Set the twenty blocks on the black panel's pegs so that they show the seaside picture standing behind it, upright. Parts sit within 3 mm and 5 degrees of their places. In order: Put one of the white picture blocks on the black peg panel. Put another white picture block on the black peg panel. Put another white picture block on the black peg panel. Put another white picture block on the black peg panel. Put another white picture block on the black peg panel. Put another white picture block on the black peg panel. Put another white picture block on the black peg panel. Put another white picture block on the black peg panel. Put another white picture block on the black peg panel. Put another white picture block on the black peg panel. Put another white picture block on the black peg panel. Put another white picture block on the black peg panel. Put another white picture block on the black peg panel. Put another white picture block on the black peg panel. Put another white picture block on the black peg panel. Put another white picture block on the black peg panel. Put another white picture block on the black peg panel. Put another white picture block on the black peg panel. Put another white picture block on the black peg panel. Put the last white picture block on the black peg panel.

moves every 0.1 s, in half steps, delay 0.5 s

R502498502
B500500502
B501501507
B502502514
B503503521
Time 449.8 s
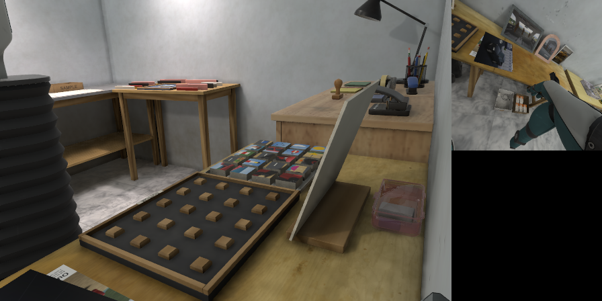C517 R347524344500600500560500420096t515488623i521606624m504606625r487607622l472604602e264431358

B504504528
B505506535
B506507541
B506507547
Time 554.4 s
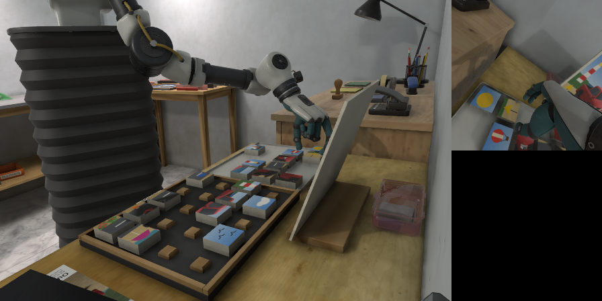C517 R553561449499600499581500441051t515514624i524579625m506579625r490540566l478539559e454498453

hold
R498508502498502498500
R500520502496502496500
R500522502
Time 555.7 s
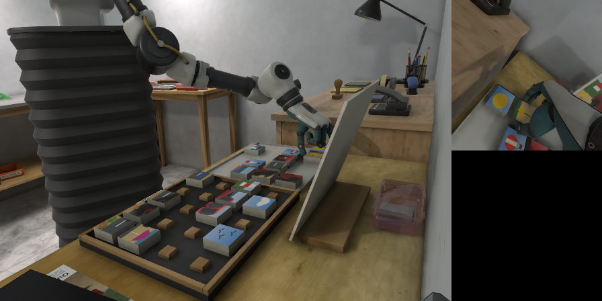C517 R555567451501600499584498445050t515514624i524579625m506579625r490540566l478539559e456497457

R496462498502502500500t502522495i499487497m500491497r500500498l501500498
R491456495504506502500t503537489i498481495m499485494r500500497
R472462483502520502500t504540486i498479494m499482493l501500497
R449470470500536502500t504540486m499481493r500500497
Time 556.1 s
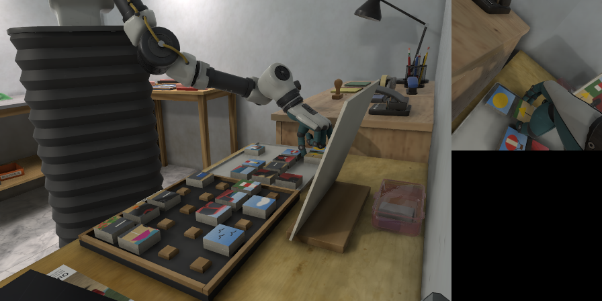C517 R555567451501600499584498445043t515516625i524574626m506575626r490540566l478539559e456497456

R419478450500556502500i498479494r500500497l501500498
R400482438500570500500l501500498
R389488429500580500500t504538487i498479495m499482494r500500497l500500498
R387490429500582500500t503536488i498480495m499483494l500500498
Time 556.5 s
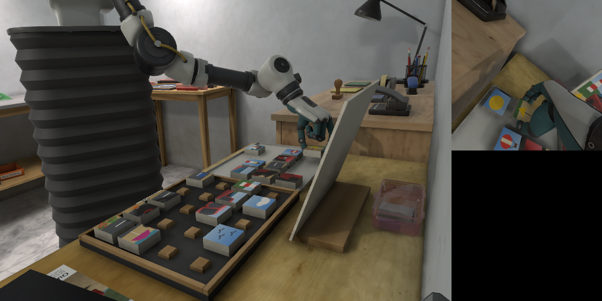C517 R554561450501600500582500443040t515518624i524573625m506574625r490540564l479539558e453498452

R389492429500580502500t503534489i498481496m499484495r500501497l500500498
R387494429500580502500t503533490i498482496m500485495l500501498
R387494429500582502500t503531491i498483496r500501498
R389496431500582502500t503530492m500486496l500501499
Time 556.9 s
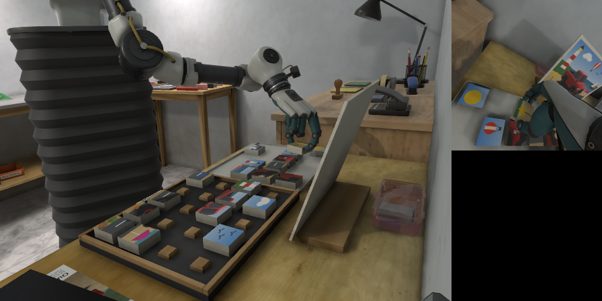C517 R535557438501600500547500412040t515519624i524573625m506574625r490540560l479539555e443499444

R401502436500574502500t503529492i498484496r499501499l500501499
R412506444500564502500t503528492m499487496
R434506458500548502500t502527493i498485496r500501499l500501499
R457504473500532502500t503528493i499484496r500501499
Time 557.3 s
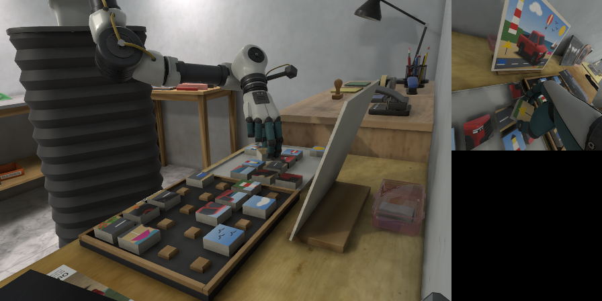C517 R516556425501600500501500400040t515519624i524573626m506574625r490541558l479540552e435496431

R479502488500516502500t503530492i499483496m500486496
R492500497t503532491m500485495
R498498502500502502500i498483496r500501500
R500498502
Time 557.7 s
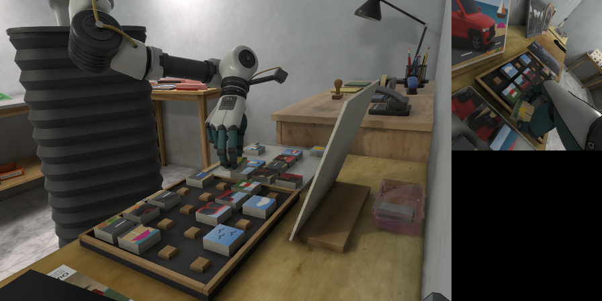C517 R497557413501600500455501411040t515518624i524573626m506574625r490542557l478541551e431488418

hold
R502506500
R504524498
R504532500500502498500
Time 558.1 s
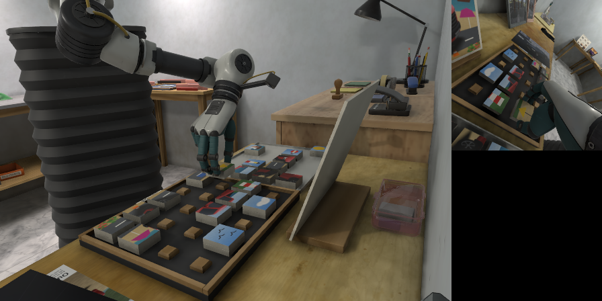C517 R493558411500600500446500416040t514518624i524573625m507574625r490543556l478542551e431487415

R504528502
R502518502t502516497i499491498m499493498
R500510502t501500500i500499500m500499500
R500504502t500498500i500502500m500502500
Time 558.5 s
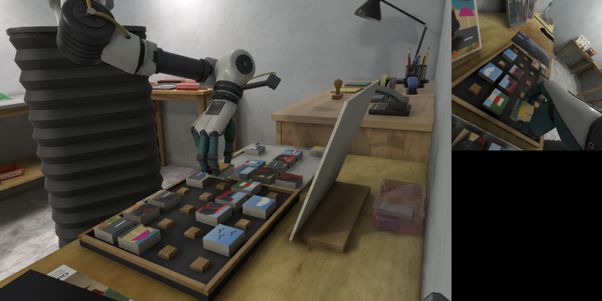C517 R493560410500600500446500416040t514518624i524573625m507574625r490543556l478542551e431488417

Rt500496500i500504500m500504500
R502492502t500495500i500506500m500506500r500499502l500499501
R500484502t500497500r500500504l501497503
R500474504t500499500i499502500m500501500r500499504l501498505
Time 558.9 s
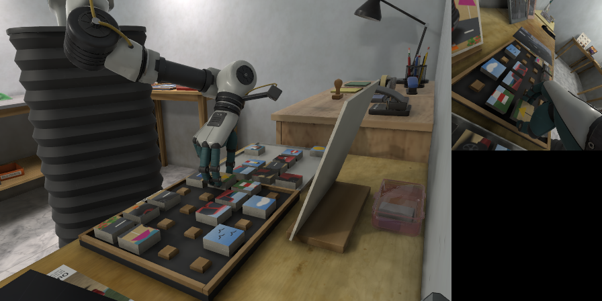C517 R493564410500600500445500416041t515518624i524574625m507574625r490543556l478542551e431491421

R504466504500498500500t500501500r500497504
R518466514500488500500r500497504l500500502
R537478530500476502500t500501500r500499504l500500502
R561490551500460500500t500501500m499500500r500501503
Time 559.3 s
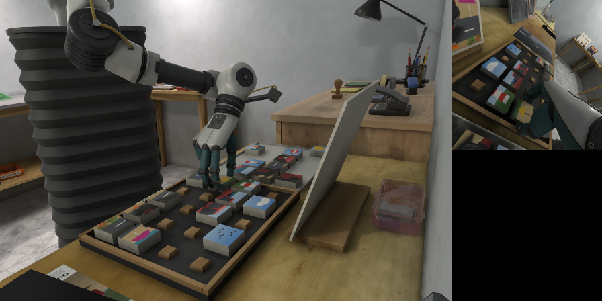C517 R494564410501600500445501416051t515513624i524579626m507579625r490543557l478541551e431490420

R585496570500444500500r500500502l500500502
R598498580498436500500r500500502l500500502
R605500585498432500500
R605502585498430498500l501500502
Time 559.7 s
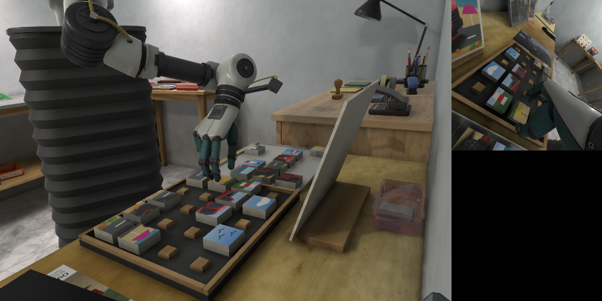C517 R497559412500600500452500412051t515513624i523580626m507579625r490540563l478539556e432490420

R603500582500430498500
R603502582500430498500
R605502583500430498500
R605504585500430498500
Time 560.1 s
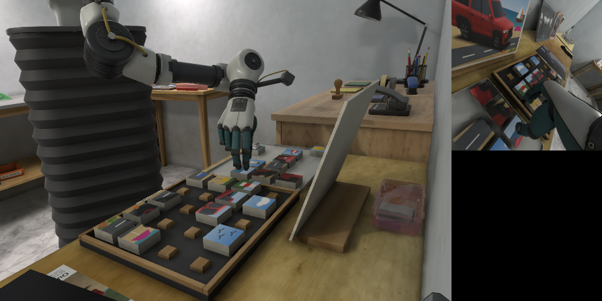C517 R515559427499600500491500400051t515514624i523580626m506579625r490540566l478539559e439498438

R603502582500430498500
R598504580500434498500
R589504571500440498500
R570506558500452498500
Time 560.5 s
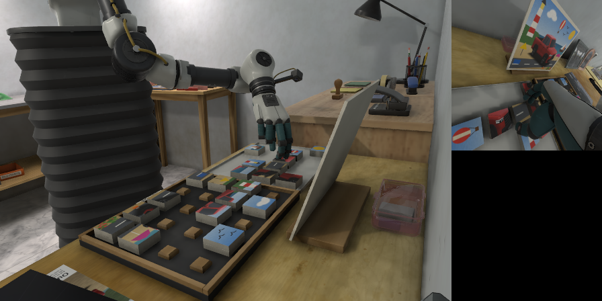C517 R536560443499600500537500407051t515514624i523580626m506579625r490540566l479539560e447500452

R550504540500466498500
R528502523502480498500
R511498511502490498500
hold
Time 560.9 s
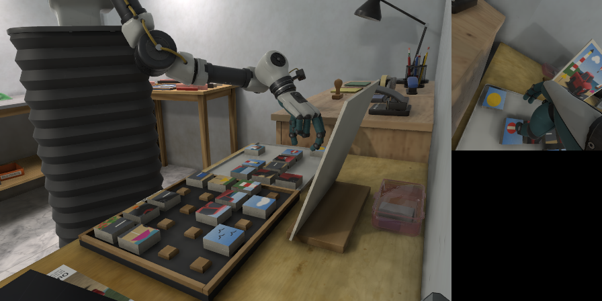C517 R553561457499600500571500429051t515514624i523580626m506579625r490540566l479539560e458497463

hold
hold
hold
R498496500
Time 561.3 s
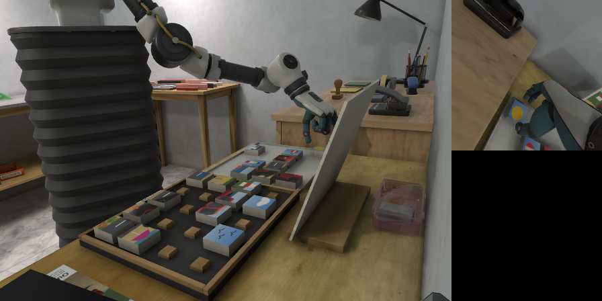C517 R563562464499600500584500446051t515514624i523580626m506579625r490540566l479539560e464494467

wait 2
R496510502498500498500
R494522501496500496500
R494526503
R496518502
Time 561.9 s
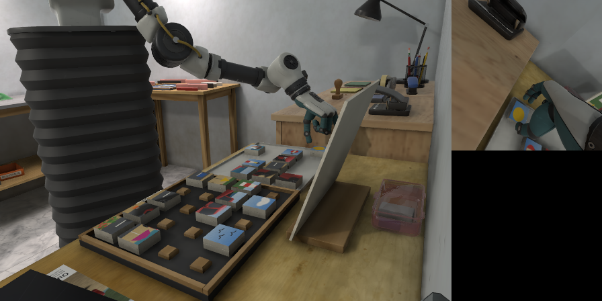C517 R563562464500600500584500446051t515514624i523580626m506579625r490540566l479539560e464494467

R498510502
Rt500506500i500494500m500494500
R498498500t500504500i500498500m500498500
R498494498t501516497i500492499m500493498r500500498l500500498
R496484498t500499500i500494500m501500500r499500500l500500499
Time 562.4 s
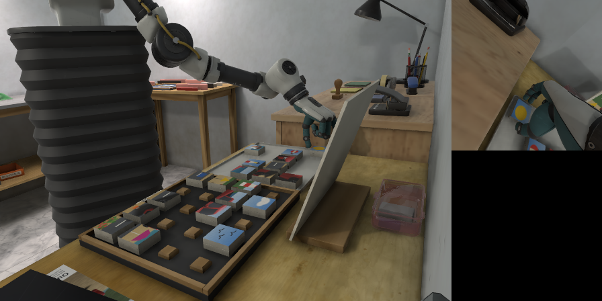C517 R562566464502600499584498446051t515514624i523580626m506579625r490540566l479539560e464494468

R496472500t500504500i500497500m500497500
R498456500502502502500t501520496i499490498m500490498r500500498l500500499
R500444500t504537489i498485496m499484495l500500497
R498436502502500502500t504540486i498482495m499482494r500500497l501500497
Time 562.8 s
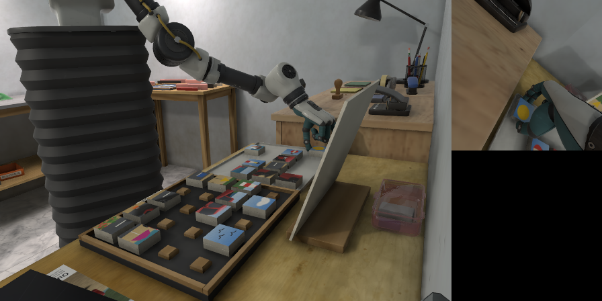C517 R562568464502600499584498446044t515517625i523577626m506576625r490540566l479539560e464494468

R496438502t504540486i498479495m499480493r500500497
R498434502t504539486r500500497l501501498
R498438500r500500497l500501498
R498460500t504538486i498480495r500500497l500500498
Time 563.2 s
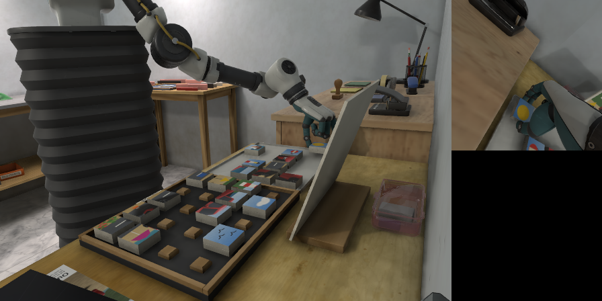C517 R562562464501600499584499446041t515519624i524575625m506575625r490540565l479539558e463495466

Rt504536487i498481495m500482494r500501497l500500498
R498496502t503535488m500483494l500501498
R498496502t503533489i499482496r500501498l500501498
Rt503533490m500483495r500501498
